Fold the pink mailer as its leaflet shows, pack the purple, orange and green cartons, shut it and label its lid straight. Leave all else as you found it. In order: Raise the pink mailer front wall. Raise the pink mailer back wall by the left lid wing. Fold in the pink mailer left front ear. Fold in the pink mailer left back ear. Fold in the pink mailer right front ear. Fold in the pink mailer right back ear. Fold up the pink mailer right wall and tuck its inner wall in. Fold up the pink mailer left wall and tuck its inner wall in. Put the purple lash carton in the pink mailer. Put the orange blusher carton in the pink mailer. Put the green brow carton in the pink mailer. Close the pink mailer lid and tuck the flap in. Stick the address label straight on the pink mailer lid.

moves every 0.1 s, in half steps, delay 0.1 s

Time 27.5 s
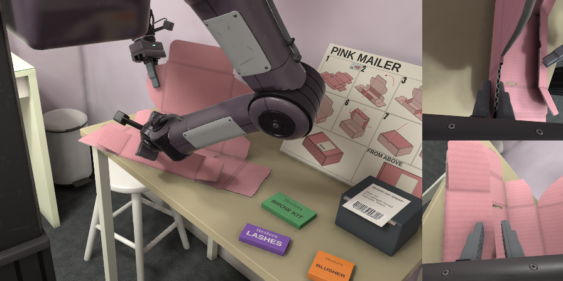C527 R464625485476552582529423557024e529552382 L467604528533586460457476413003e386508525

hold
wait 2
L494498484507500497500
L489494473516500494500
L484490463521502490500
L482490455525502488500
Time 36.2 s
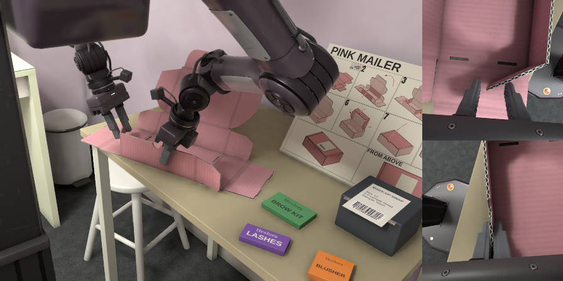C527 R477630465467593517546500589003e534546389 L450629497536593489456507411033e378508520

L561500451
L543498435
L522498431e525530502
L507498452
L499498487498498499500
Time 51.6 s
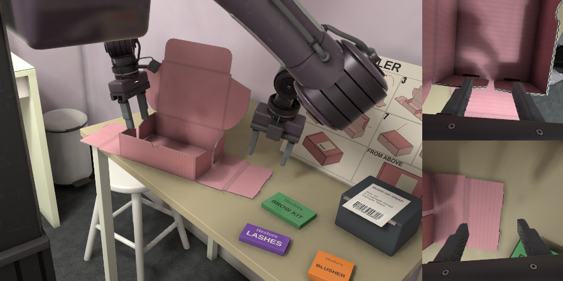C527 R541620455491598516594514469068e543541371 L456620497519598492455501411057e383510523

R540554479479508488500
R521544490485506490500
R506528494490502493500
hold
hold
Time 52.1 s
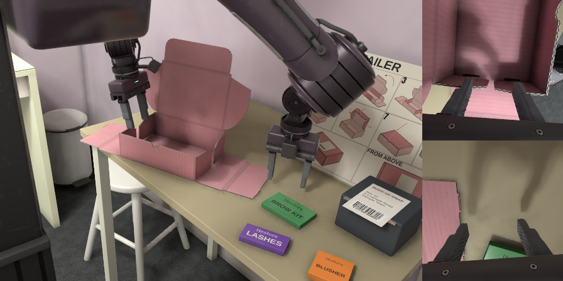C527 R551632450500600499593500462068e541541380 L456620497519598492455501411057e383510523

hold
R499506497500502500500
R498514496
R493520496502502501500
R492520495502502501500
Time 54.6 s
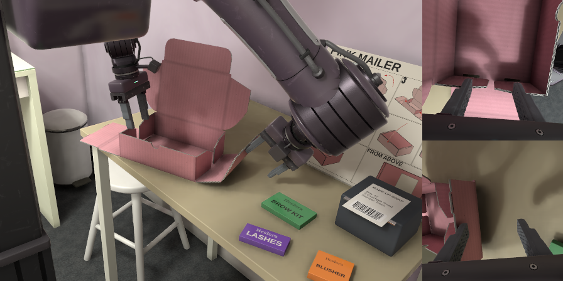C527 R534622457455574549567565465068e539544359 L456620497519598492455501411057e383510523

R436510546521506533500
R436518549521506530500
R448514542514506519500
R462500535508506505500
R469484530504508498500
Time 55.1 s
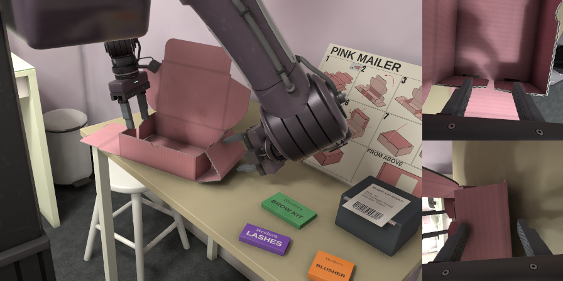C527 R518624470442551564547585476068e530552367 L456620497519598492455501410057e383510523

R470474528502508494500
R469474530501508491500
R464478533500508486500
R465486532495510475500
R467494528490510467500
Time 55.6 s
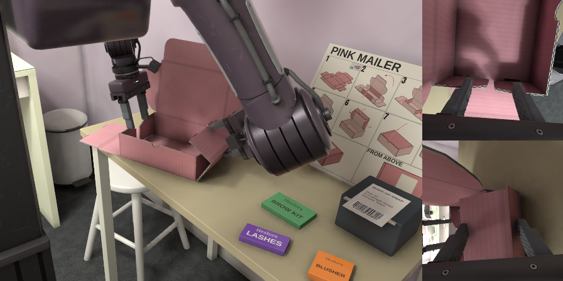C527 R510619477451556567553580472068e526555363 L456620497519598492456501410057e383510523

R477502521488508463500
R486510515488506461500e498504506
R492516509488504461500
R494518506488504461492
R496516502486504460500
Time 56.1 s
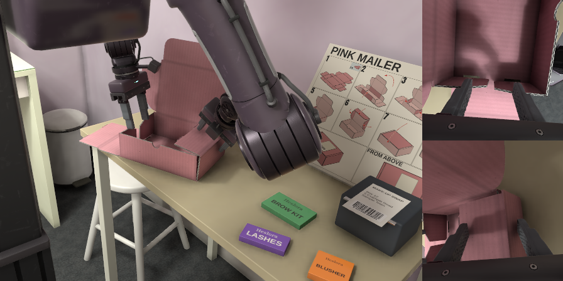C527 R506621481482577561577550460068e523557363 L456620497519598491456501410057e383510523

R498518499486502460487
R500516500486502462500
R500516500487502465500
R501514498486500467500
R502514497483500467500
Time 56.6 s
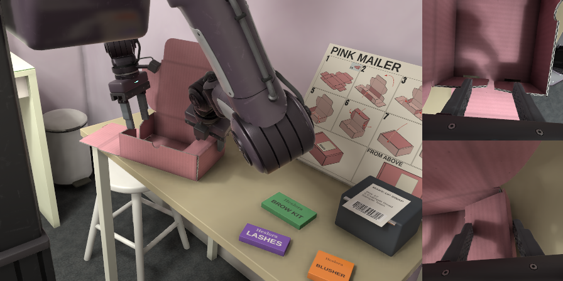C527 R506625482511586550588515454055e523557370 L456620497519598491456501410057e383510523

R502510497483500467500
R505510496483500467497
R506508494483500467500
R508506496485500468500
R509508494483500467500
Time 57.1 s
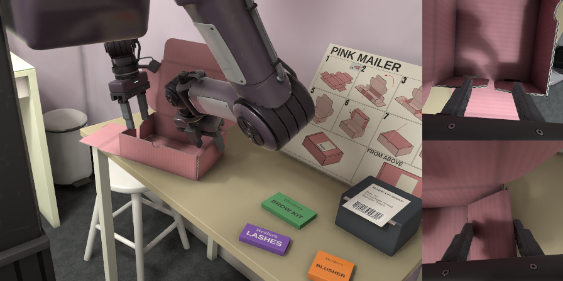C527 R506627481535586538588484454053e524555380 L456620497519598491455501410057e383510523

R511506495484500470490
R512502493490500482467
R509498494
R498500499500500500500 L500500500500500500500
hold
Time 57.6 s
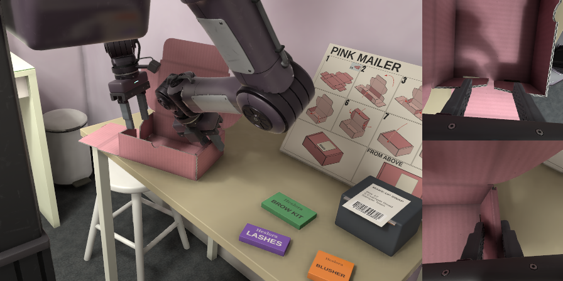C527 R510627479549582531584466457022e526553389 L456619497519598492455501411059e382510523

hold
R496504499500500500496
hold
R499504497
R499504497500500500490 L499498497500498500500
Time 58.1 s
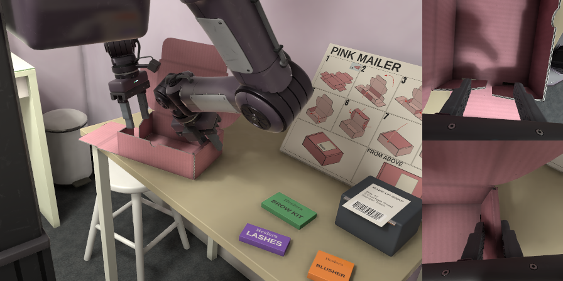C527 R509627480549582531584467457022e525553389 L456619497520598492456501410059e382510523

R497506498505500511500 L499488497499488502500
R496508499510500518490 L497474501498476503500
R494508498512500522500 L486458510498464506500
R494510498511500524500 L473452518498456506500
R494512498512500525500 L458458527498452506500
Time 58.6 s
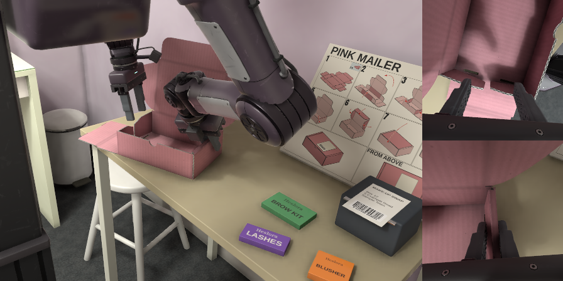C527 R508627481533586539588487455014e525555379 L453611500518598495480499402059e379504522

R494512498512500522495 L444472535497452508509
R497508498506500513500 L432494534496452507500
R498508496501500506500 L426512535496452507500
R499510497 L425522534498454506500
R499512497 L426522535498454506500
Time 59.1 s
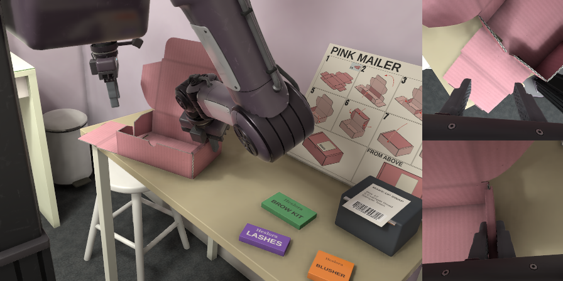C527 R507628481523587544589500454010e523557374 L437610509513599499521496402059e371494518

R499516497500500500496 L428522534497452508500
R501520496500500500508 L426524535497452508500
R501524496 L428528534498454506500
R499526494 L433532533498454506500
L446544527497452508500
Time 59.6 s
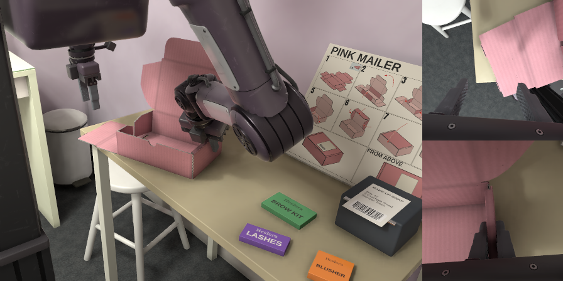C527 R507628481524586544589499454009e523557375 L417617518507600501562497422068e367487515

L461552520497454508500
L476548511498462506500
L485536505499472504500
L493520500501484503500
hold
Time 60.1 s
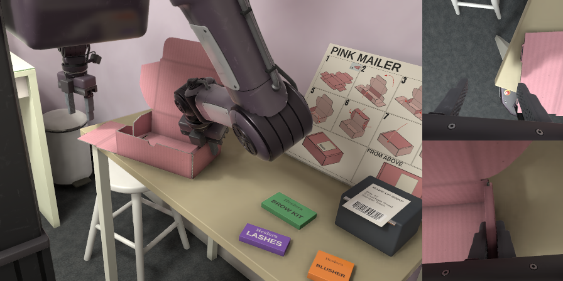C527 R507630481524587544589499454010e523557375 L409629523501600501586500448068e370494517

hold
hold
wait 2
L503498499
hold
hold
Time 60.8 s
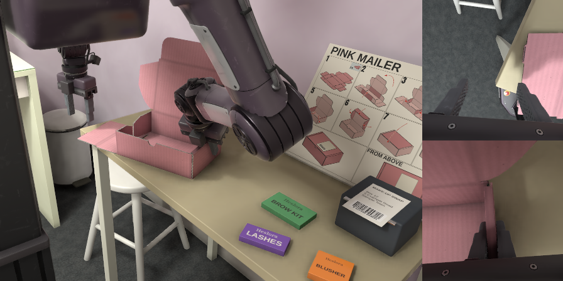C527 R507630481524587544589499454010e523557375 L409629523501600501586500449068e370495517

hold
R502508497500500500490 L516492494501508491460
L534484489505514482460
L545478482508520474460
L554476480508524469500
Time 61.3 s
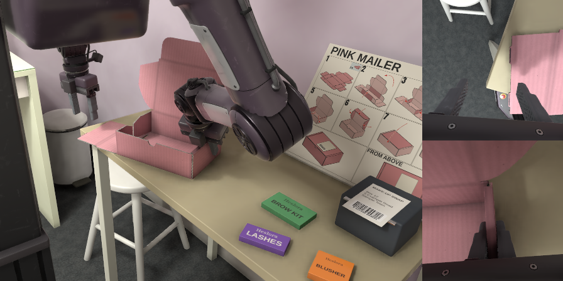C527 R507630481524587544589499454010e523557375 L414627522510599503582493443068e370493517

L561480480508526467460
L564488482509528465460
L563500481509528465463
L560508485509526465500
L558512485508526467500
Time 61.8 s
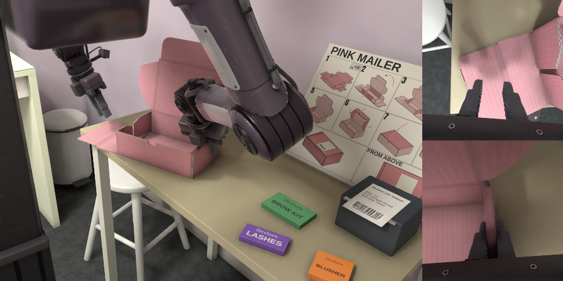C527 R507630481524586545589499454010e523557375 L432625517544590503557474422020e369494517

R501508496499498502500 L559514484508526467500
L559514484508522469500
R501508496499500502500 L556512480507518476500
L556510472504510486500
L555506467501500496500
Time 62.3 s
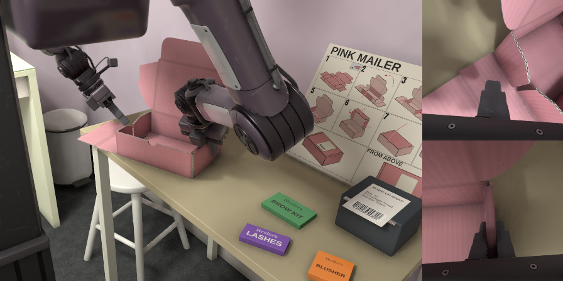C527 R507630481524586545589499454010e523557375 L448629512565576497534468411000e374506518

L555502464494484491500e520532506
L555498467490470486500
L559498479491470485500
L560500492494476484500
L563500510500486488500
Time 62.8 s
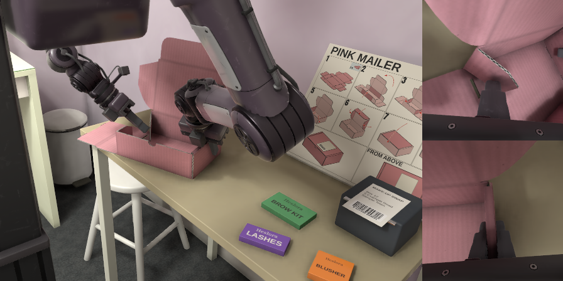C527 R507630481524586545589499454010e523557375 L462629505572570506546459421000e378514519

L558498521506496494500
L534498518
L513498506
L503498499501500498500
L498496496
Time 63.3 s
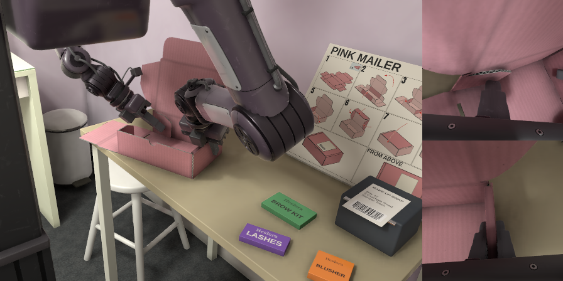C527 R508630481525586545588499453010e523557375 L471629509574566510548459422000e382520519

L474490488498502503500
L449482479494504506500
L442468471493502510500
L450454467493498517500
L463438466493492524500
